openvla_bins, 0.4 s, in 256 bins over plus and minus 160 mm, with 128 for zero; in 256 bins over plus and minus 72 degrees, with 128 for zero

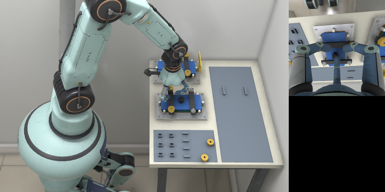R 102 -7 1489, 1 64 77, 56 -64 53, 33, tips 0 -24 132, 21 12 133, -21 13 133. Base. Camera 1209, -1 -64 -77

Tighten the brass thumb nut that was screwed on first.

128 108 147 127 70 59 60 128 128 128 128 128 128 128 128 128 128 128 128
